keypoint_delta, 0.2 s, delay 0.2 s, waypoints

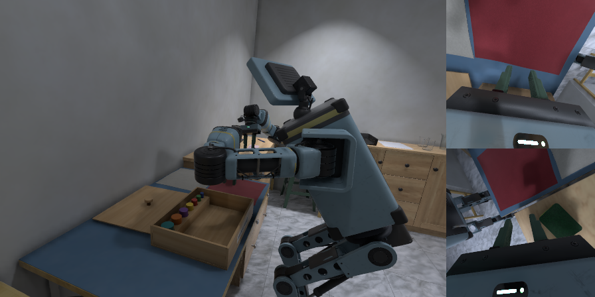R 159 289 1191, -4 91 -41, -81 21 54, 36. L 49 384 914, 0 100 0, 93 0 -38, 36. Base. Camera 462, 1 25 97, 100 -5 0

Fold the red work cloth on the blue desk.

R483482432515520544506509532 L500500500500500500499500499 B500500500
